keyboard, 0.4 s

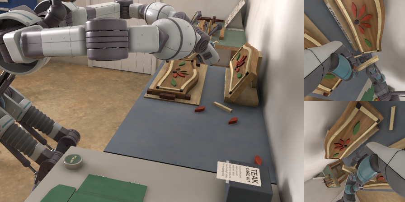R 287 390 1385, 12 0 99, 49 87 -6, 24, tips 21 36 154, 34 80 155, 9 80 155. L 246 418 1416, -8 2 -100, -58 -82 3, 9, tips 21 -42 154, 34 -71 156, 9 -73 154. Camera 609, 3 44 90, 100 -6 0

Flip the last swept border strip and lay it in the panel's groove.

R> a3 s16 z2 thumb 0 -1 0 index 0 1 0 middle 0 1 0 L> d2 w13 x9
